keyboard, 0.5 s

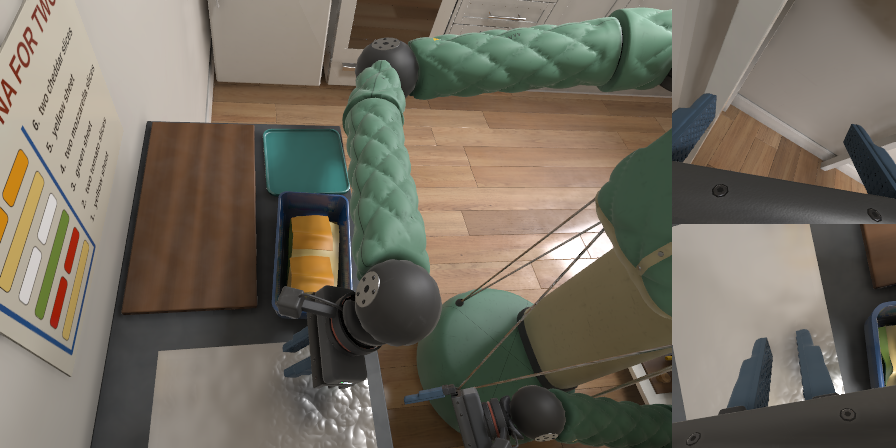R 28 579 157, -46 89 -6, -12 0 99, 22. L 277 824 98, -89 44 -12, -29 -34 90, 110. Camera 1559, 12 83 55, 99 -15 0

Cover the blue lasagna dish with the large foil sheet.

R> a6 f11 w1
